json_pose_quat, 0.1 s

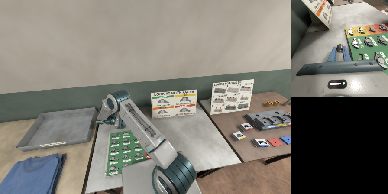R 490 148 52, -12 -89 -44, -99 14 -1, 20. Base. Camera 4 131 786, 71 -18 -68, -24 -97 0
{"arm": {"position": [0.490, 0.148, 0.052], "rotation": [0.395, 0.556, -0.641, 0.352], "gripper": 0.020}, "base": [0.000, 0.000, 0.000]}

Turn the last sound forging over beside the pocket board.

{"arm": {"position": [0.491, 0.157, 0.039], "rotation": [0.400, 0.555, -0.639, 0.353], "gripper": 0.018}}
